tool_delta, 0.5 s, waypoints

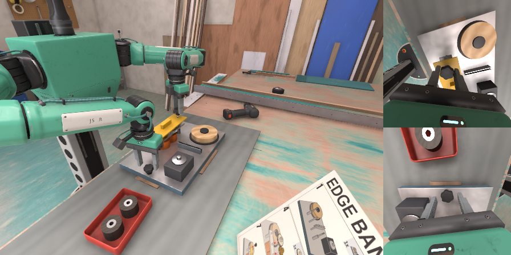R -153 438 491, 0 100 0, -95 0 33, 52. L -62 354 755, 0 100 0, 57 0 -82, 34. Base. Camera 1317, 0 51 86, 100 1 0

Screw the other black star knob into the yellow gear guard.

R500500517 L500500507500500500490 B500500500
